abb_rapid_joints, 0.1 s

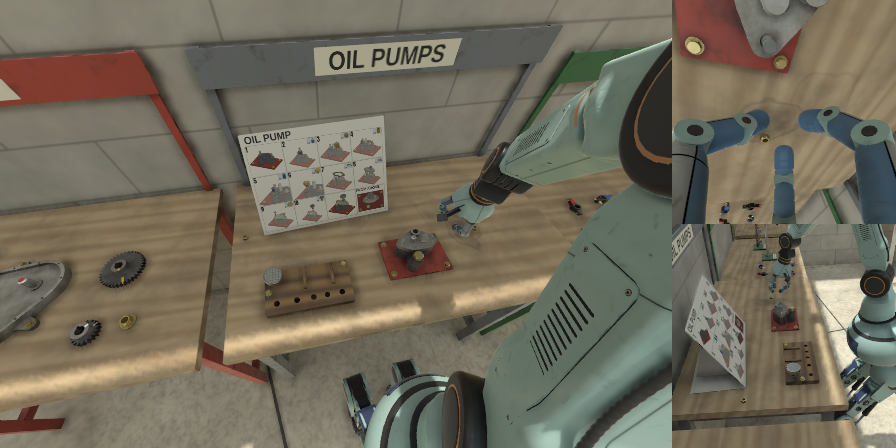R joints 33 6 125 16 24 -26, 365 -233 117, 28 -15 -95, 90 -30 31, 30, tips 0 -22 145, 20 11 145, -20 12 145. Torso joints 243. Base. Camera 47 191 633, 59 -16 -79, -25 -97 0
MoveAbsJ [32.8,5.9,125.0,15.8,23.7,-26.2], vmax, fine, tool0;
g_MoveTo 29.7;
Set_thumb [0.0,-22.5,145.2];
Set_index [19.5,11.3,144.9];
Set_middle [-20.3,11.9,144.6];
Set_torso [242.8];
Set_base [0.0,0.0,0.0];

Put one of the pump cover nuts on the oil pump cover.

MoveAbsJ [35.8,9.2,121.8,16.2,23.2,-46.9], vmax, fine, tool0;
g_MoveTo 28.7;
Set_thumb [0.0,-22.2,146.0];
Set_index [19.2,11.1,145.7];
Set_middle [-19.5,11.6,145.5];
